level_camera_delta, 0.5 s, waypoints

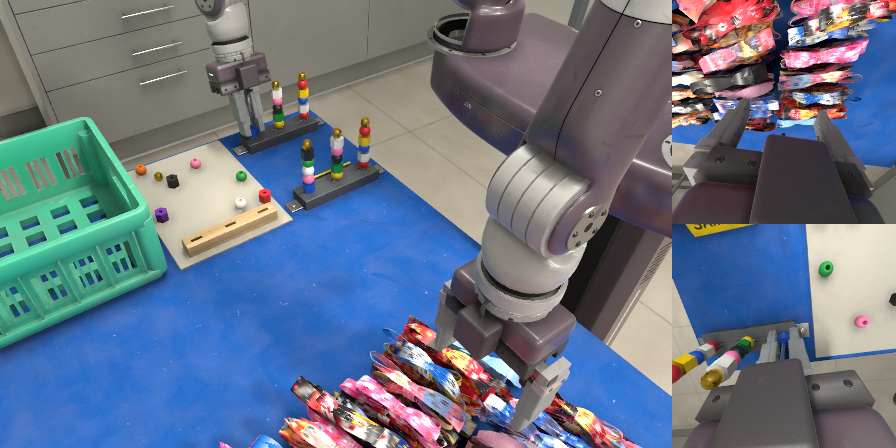R -153 522 823, 15 96 -21, -80 0 -59, 17. L 146 459 280, 0 100 0, -56 0 83, 94. Base. Camera 566, 0 68 73, 100 0 0

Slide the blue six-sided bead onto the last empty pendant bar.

R501503500500500501515 L501500500499500500500 B500500500
